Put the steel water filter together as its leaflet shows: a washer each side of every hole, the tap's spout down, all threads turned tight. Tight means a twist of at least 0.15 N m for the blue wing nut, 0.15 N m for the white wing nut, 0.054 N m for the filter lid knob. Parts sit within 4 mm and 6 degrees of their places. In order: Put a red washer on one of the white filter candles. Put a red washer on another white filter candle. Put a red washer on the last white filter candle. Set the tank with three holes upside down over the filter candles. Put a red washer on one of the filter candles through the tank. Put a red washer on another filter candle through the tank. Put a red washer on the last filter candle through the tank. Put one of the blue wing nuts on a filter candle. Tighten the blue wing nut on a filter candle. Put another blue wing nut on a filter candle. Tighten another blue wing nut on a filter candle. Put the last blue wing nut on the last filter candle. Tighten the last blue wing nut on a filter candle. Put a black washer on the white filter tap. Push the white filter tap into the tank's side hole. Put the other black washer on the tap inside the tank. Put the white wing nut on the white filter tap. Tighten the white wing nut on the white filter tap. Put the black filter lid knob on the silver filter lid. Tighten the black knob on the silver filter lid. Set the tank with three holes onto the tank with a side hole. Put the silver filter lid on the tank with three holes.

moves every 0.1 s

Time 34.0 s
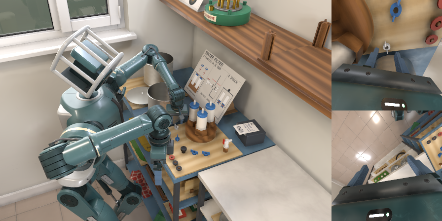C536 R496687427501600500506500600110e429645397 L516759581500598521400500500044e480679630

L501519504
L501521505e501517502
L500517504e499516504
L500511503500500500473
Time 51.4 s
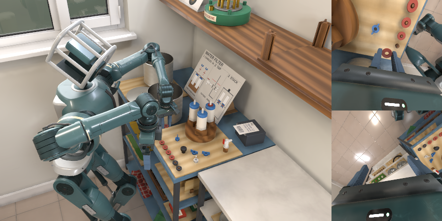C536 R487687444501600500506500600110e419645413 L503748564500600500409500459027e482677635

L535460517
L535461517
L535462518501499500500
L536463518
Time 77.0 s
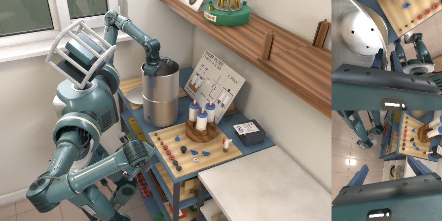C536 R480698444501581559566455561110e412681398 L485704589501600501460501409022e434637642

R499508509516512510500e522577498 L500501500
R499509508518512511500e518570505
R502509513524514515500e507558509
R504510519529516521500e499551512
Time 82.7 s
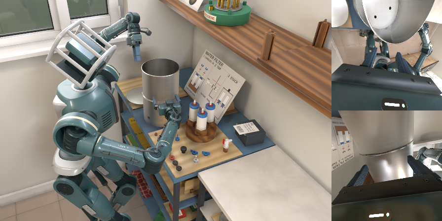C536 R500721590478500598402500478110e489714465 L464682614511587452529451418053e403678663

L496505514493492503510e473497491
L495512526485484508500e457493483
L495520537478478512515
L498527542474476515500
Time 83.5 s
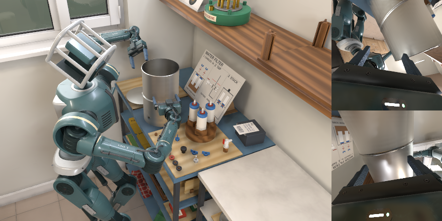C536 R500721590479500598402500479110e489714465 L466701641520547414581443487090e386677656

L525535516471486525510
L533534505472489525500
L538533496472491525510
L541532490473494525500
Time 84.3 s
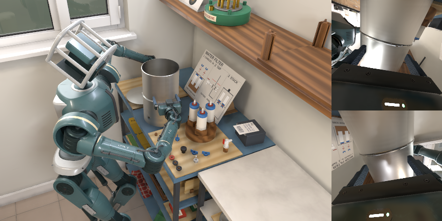C536 R500721590479500598402500479110e489714465 L491721637522500402598500522109e416687666

hold
L500500500
L500499500
R499500502 L500498498
R498500507 L500497492
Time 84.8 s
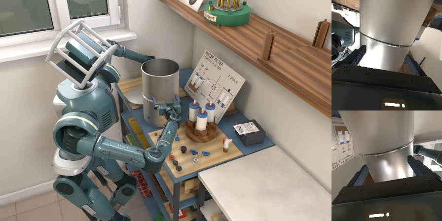C536 R500721590478500598402500478110e489714465 L491721636522500402598500522109e416687666

R497500513 L501496486
R497500515 L502497485
R497497513 L503496487500500499500
R497489513499501499500 L503488486
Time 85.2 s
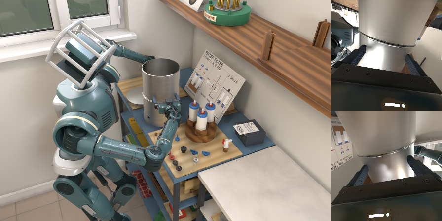C536 R500721593478500597403500478110e489714468 L491720633523501403597500523110e414686666

R497476512500501496500 L504477485500501496500e491500499
R499462509502502490500 L507463482501502489500
R502456506504502483500 L511457480503502482500
R504457505505502477500 L514458478505503476500
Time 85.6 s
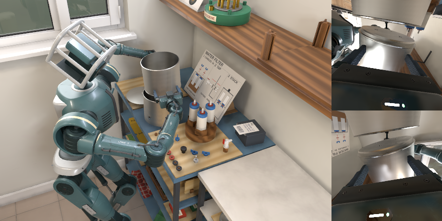C536 R502708592478500598403514478110e491706467 L493707632522500403597487522110e411686665

R505463504506502473500 L515464477505503473500
R505468503506502472500 L515470477505503471500
R505473503506502471500 L515475477505503471500
R505476503506502472500 L515477477505503471500
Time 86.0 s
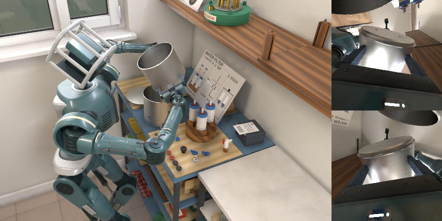C536 R507696588480501598416552482110e491700464 L499695629521500402584448518110e414688666

R506477503506502472500 L515479476505503472500
R506478502506502472500 L516480476505503471500
R507480502506502471500 L516481475505504471500
R508481502505502471500 L517482475506504471500
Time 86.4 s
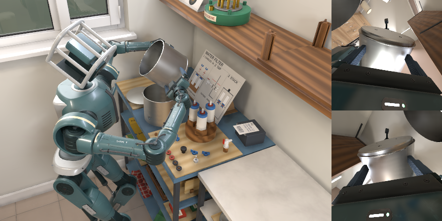C536 R511688584482501598439579488110e491699462 L504688625519499402560421512110e420690666

R508482502505502472500 L517484475505504472500
R507483501505501472500 L517486474505504472500
R508485501505501472500 L517487474506504472500
R508486501505501472500 L518488474506503472500
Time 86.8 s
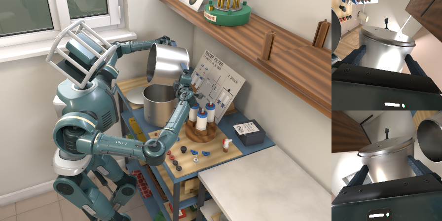C536 R518681579485501599481598496110e491699461 L511680620517499401519402505110e428691666

R509487501504501471500 L518490474506504471500
R509489500504501471500 L518491474505504471500
R509491500504501472500 L518493473506504472500
R510492500504502472500 L519494473506503472500
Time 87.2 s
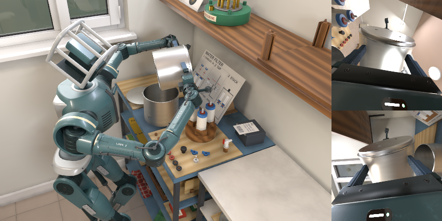C536 R524677574487500599522598502110e491701461 L519676615514498401478402499110e437693665

R510493500503502471500 L519496473505503472500
R510494500503502471500 L520498473505503472500e527501493
R511495500503502472500 L520499473505503472500e527499493
R511496500503502471500 L520499473505503472500
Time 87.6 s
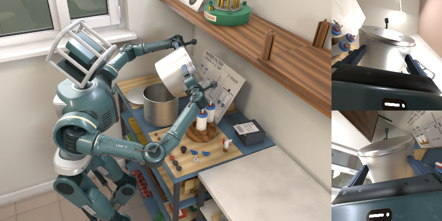C536 R531676569490500600559581506110e490703461 L527675610511498401441420495110e447693662

R512497499502502471500 L521500472505502471500
R513498499502502471500 L522502472505502471500
R511500500502502475500 L520503473504502475500
R505499506501501485500 L512502478503501486500
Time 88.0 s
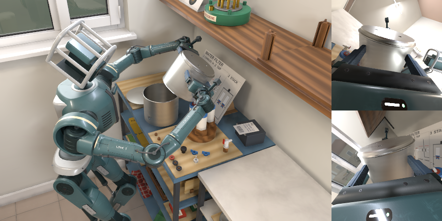C536 R539676563493500600586551506110e490705462 L535675604508498400414449494110e457695658

L504501483502500495500
R494496514
hold
hold
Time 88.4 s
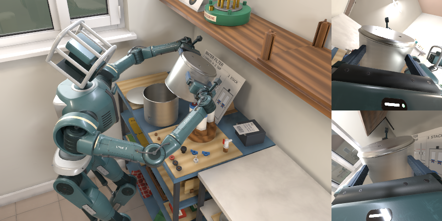C536 R539676562493501600588547506110e490705463 L536675603507498400412453494110e458695657

hold
Le501492499
Le500487500
Le499484500
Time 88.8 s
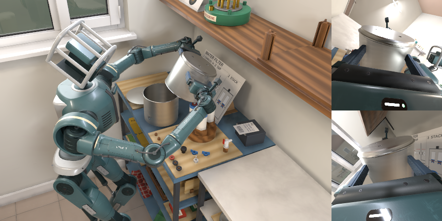C536 R539676562493501600588547506110e490705463 L536675603507498400412453494110e458695657

Le499484500
Le499483500
Le499483500
Le499482500
Le499482500
Le499482500
Le499482501
L500501486501501500500e494441498
Le495446497
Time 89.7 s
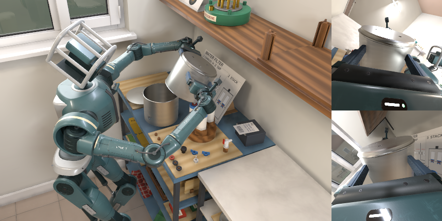C536 R540676562493501600588547506110e490705462 L536675603507498400412453495110e458689658

Le496453495
Le497461494
hold
hold
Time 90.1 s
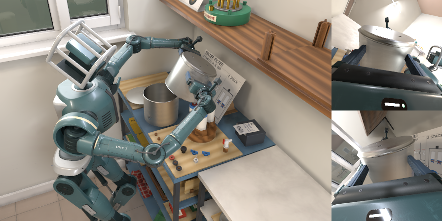C536 R539676562493501600588547506110e490705462 L536675603508498400412453494110e456676656

hold
R503499507502501488500 L510501480503501489500
R511502500503502476500 L519504473504502477500
R518509495502502472500 L527511468504503472500
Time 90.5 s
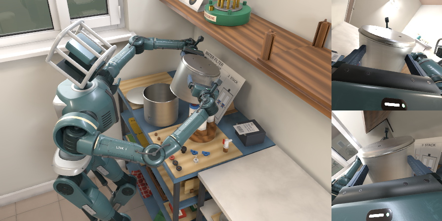C536 R544678559495501600596528505110e490706463 L541677600506498400404473495110e461676654

R519515494502502473500 L528518468503503473500
R514526498502502479500 L522528472503502479500
R508536503502501486500 L514538477502502486500
R502542508501501492500 L507545482502501493500
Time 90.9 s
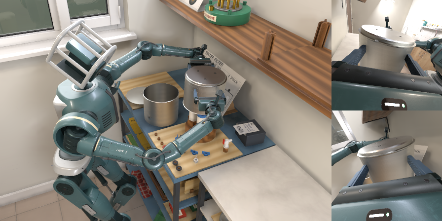C536 R551691553497501600600502503110e489712464 L549690594503499400400499497110e472681647

R498544511 L503547484501501497500
R496544512 L500547486
R496544513 L499547486e509515494
R496545513 L499547487
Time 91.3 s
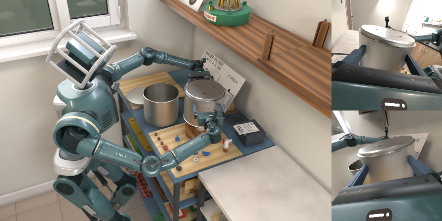C536 R551708553497501600600500503110e486721465 L550707594503499400400500497110e475689645

R496543513 L499546487
R496535513 L499538487
R496523513 L499527487
R496510513 L499513487
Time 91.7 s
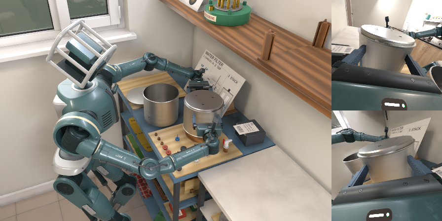C536 R551725553497501600600500503110e484727467 L550724594504499400400500496110e477697643

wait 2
L500499486
hold
R498497512501499499500 L499501486501499500500
R499499512501497499500 L497502485501497499500
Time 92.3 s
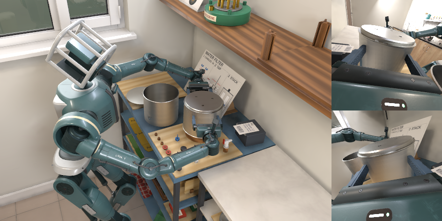C536 R551726553497501600600500503110e484727468 L550725594504500400400500496110e477697643

R500501512501494499500 L495504486501495499500
R500502513502493499500 L493505486501494499500
R498503513502494499500 L494506486500495499500
R496503513 L497507487
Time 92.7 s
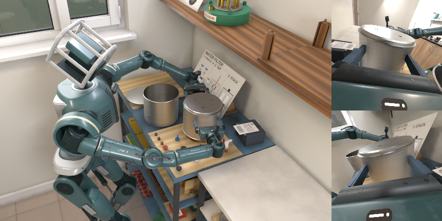C536 R552729552489500599599500511110e487721477 L547727593512501401401501488110e471696649

R496503513 L500506487500500500500
R497501513 L501504487
hold
hold
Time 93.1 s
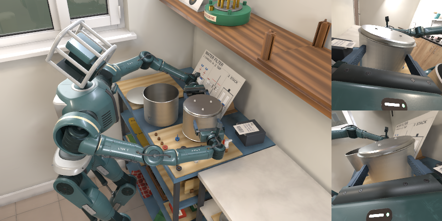C536 R552731552488500599599500512110e487720479 L547730593513501401401501487110e471698648

L501499487
hold
R497496513 L500500487
R496499513 L500503487
